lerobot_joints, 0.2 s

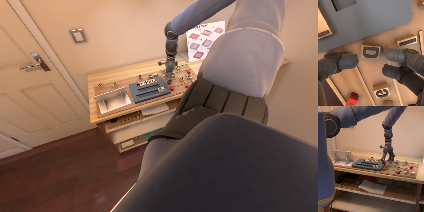R joints 0 112 -38 108 -48 9 164, 435 -794 54, 0 -1 -100, 50 -87 1, 38, tips 0 -31 159, 15 29 160, -15 30 160. Torso joints 738. Base. Head -59 51. Camera 92 -75 707, 33 -53 -78, -86 -52 0
{"j1.pos": 0.0, "j2.pos": 111.5, "j3.pos": -37.7, "j4.pos": 108.1, "j5.pos": -48.3, "j6.pos": 9.0, "j7.pos": 164.4, "grip.pos": 25, "thumb_x.pos": 0.0, "thumb_y.pos": -31.2, "thumb_z.pos": 158.7, "index_x.pos": 15.2, "index_y.pos": 29.1, "index_z.pos": 159.6, "middle_x.pos": -15.2, "middle_y.pos": 29.8, "middle_z.pos": 159.8, "t1.pos": 737.6, "forward.pos": 0.0, "left.pos": 0.0, "turn_left.pos": 0.0, "pan.pos": -58.8, "tilt.pos": 50.9}

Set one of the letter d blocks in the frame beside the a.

{"j1.pos": 0.0, "j2.pos": 111.2, "j3.pos": -37.8, "j4.pos": 108.1, "j5.pos": -48.2, "j6.pos": 8.2, "j7.pos": 165.0, "grip.pos": 25, "thumb_x.pos": 0.0, "thumb_y.pos": -30.5, "thumb_z.pos": 158.7, "index_x.pos": 15.2, "index_y.pos": 29.2, "index_z.pos": 159.5, "middle_x.pos": -15.2, "middle_y.pos": 29.1, "middle_z.pos": 159.6, "t1.pos": 737.5, "forward.pos": 0.0, "left.pos": 0.0, "turn_left.pos": 0.0, "pan.pos": -58.7, "tilt.pos": 50.9}
